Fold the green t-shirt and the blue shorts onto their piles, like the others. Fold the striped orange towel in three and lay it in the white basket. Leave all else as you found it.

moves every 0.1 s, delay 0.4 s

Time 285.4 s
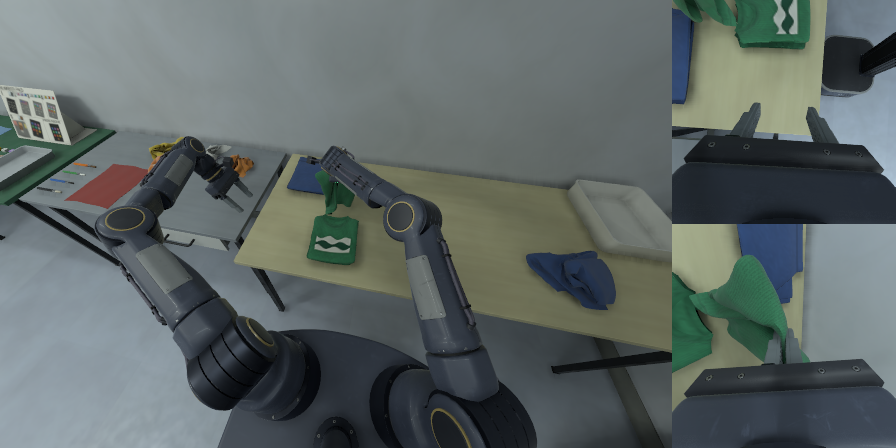C553 R505644427509570571509428569004e540589319 L420651388549587490479500402066e395596315 E512552

hold
hold
hold
hold
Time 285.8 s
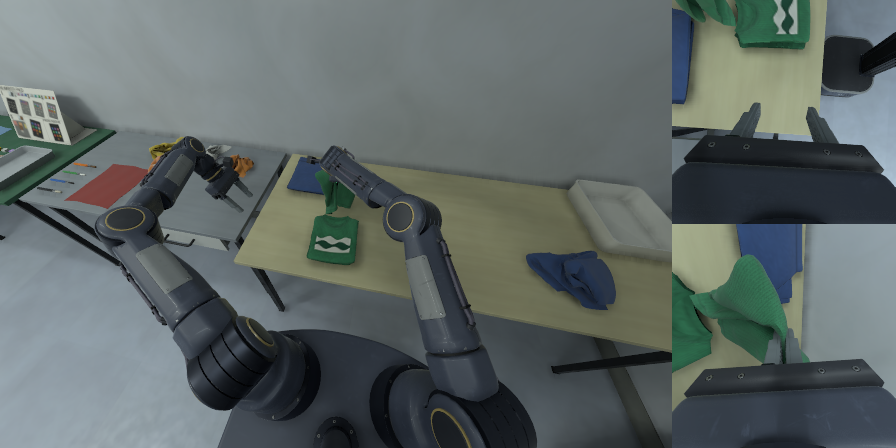C553 R505643428509570571509428569004e540590319 L420651388549587490479500402066e395596316 E512552

hold
R501504496
R500510492
R499516487
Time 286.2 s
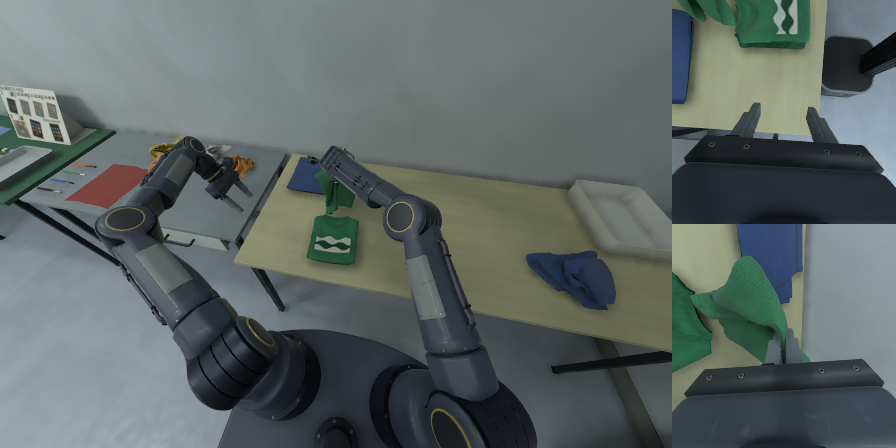C553 R505644427509570571509428569004e540590319 L420651388549587490479500402066e395596316 E512552

R499518483
R499520479
R498520478
R498519478501500500500e500494498
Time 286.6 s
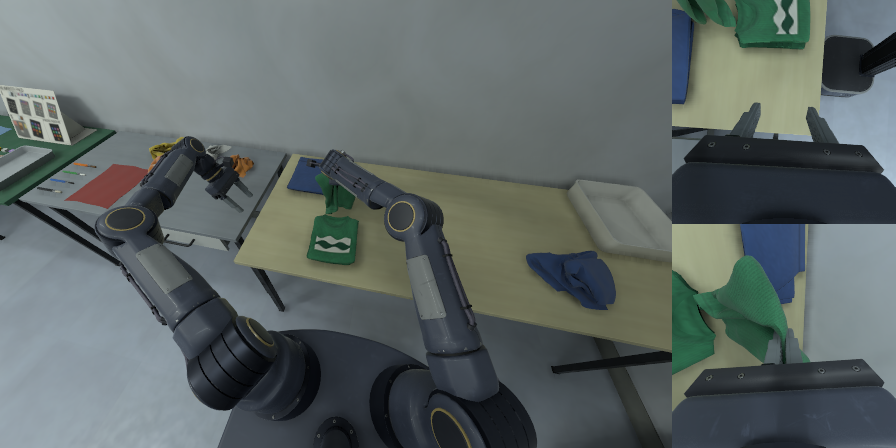C553 R505648425509570571509428569004e541588319 L420651388549587490479500402066e395596316 E512552

R498518478502500500500
R499518477502500500500
R498517476502500499500
R498516476502500499500
